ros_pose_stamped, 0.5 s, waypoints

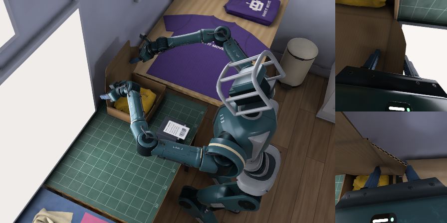R 716 -226 194, 73 15 -67, 21 -98 1, 61. L 706 59 196, 75 -10 -66, 13 99 1, 61. Base. Camera -8 1007 1579, 23 -57 -79, -89 -44 6
right_pose: {position: {x: 0.7158, y: -0.2257, z: 0.1939}, orientation: {x: -0.909, y: -0.098, z: -0.403, w: 0.037}}
right_gripper: {position: 0.0609}
left_pose: {position: {x: 0.7058, y: 0.0586, z: 0.1956}, orientation: {x: 0.063, y: 0.909, z: -0.025, w: 0.412}}
left_gripper: {position: 0.0609}
base: {forward: 0.0000, left: 0.0000, turn_left: 0.000}

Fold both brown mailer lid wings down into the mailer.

right_pose: {position: {x: 0.7117, y: -0.2207, z: 0.1945}, orientation: {x: -0.915, y: -0.081, z: -0.394, w: 0.030}}
right_gripper: {position: 0.0591}
left_pose: {position: {x: 0.7000, y: 0.0511, z: 0.1963}, orientation: {x: 0.043, y: 0.915, z: -0.015, w: 0.402}}
left_gripper: {position: 0.0591}
base: {forward: -0.0001, left: 0.0001, turn_left: 0.000}
